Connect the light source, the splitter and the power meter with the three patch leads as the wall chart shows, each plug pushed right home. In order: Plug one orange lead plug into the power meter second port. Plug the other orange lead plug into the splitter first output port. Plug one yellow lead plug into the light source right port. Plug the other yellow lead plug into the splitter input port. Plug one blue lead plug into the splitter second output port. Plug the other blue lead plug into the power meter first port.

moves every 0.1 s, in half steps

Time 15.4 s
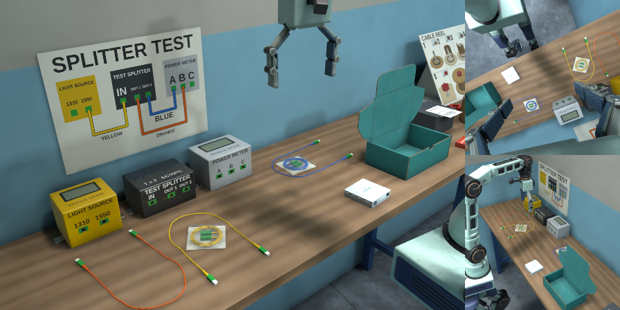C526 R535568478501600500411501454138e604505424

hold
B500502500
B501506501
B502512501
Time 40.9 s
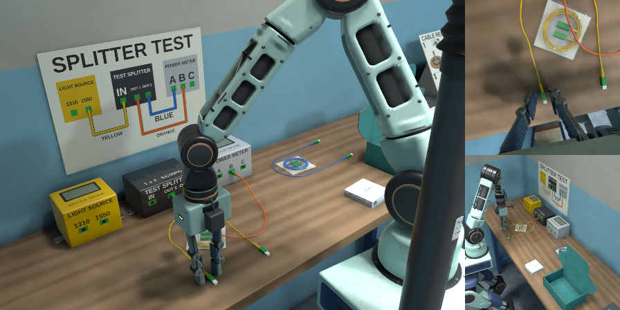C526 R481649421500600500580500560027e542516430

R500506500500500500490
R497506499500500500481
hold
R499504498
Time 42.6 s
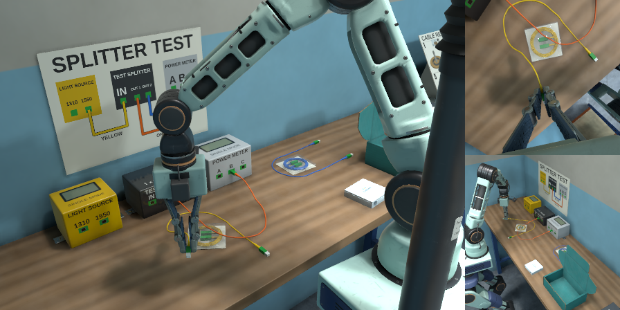C526 R470634426500600500600500502008e543515426

R453498524500580500500
R451498524501582502500
R451498522501582502500
R451498522500582500500
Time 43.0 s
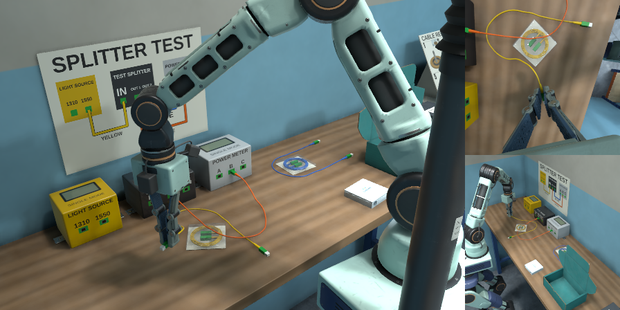C526 R460634431500600500583500444008e535518427

R451498524500582500500
R451498524500582500500
R453498522500582500500
R453498522500580500500
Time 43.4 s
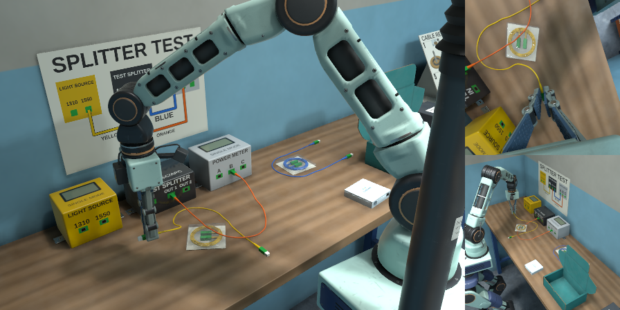C526 R449633436500600499535499406008e527523426

R453498522500580500500
R453498522500580500500
R451498524501582502500
R451498524501582502500
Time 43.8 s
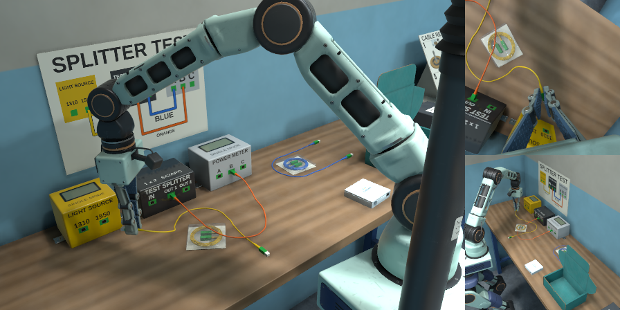C526 R439633441500600500475500403008e518529424

R451498524500580500500
R453504524500574500500
R455512527500566500500
R459526532500546500500
